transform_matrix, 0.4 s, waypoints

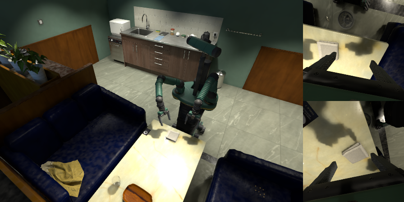R 597 -110 861, 12 41 -91, -96 26 0, 110. L 519 140 882, 26 0 -97, 1 100 0, 110. Base. Camera 1658 348 2131, -65 -39 -65, -52 85 0
right matrix: -0.238 -0.964 0.116 0.597 -0.875 0.265 0.406 -0.110 -0.422 -0.005 -0.907 0.861; gripper: 0.110
left matrix: -0.966 0.009 0.260 0.519 0.008 1.000 -0.005 0.140 -0.260 -0.002 -0.966 0.882; gripper: 0.110
base: 0.000 0.000 0.000

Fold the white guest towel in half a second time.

done
